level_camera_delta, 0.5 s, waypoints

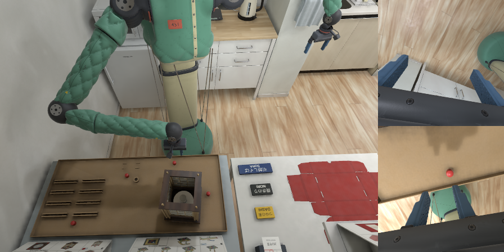R -99 992 517, 0 100 0, -100 0 1, 40. L 778 829 1159, 0 100 0, -97 0 -24, 110. Base. Camera 1146, -3 82 57, 100 3 0

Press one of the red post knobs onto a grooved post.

R475599508500498500500 L500500500 B500500500
